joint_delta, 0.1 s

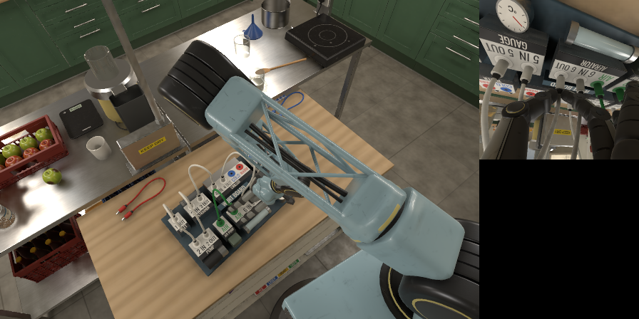R joints -27 69 -24 133 -27 -62 -73, 580 75 108, 52 27 -81, -49 87 -3, 4, tips 0 -14 176, 30 118 163, 0 13 179, -30 113 166. Torso joints 823. Base. Camera 121 306 1087, 51 -22 -83, -48 -87 -7

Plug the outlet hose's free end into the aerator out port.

R499502500498501503500496t500515494i500499500m500477490r500498502 B500500500
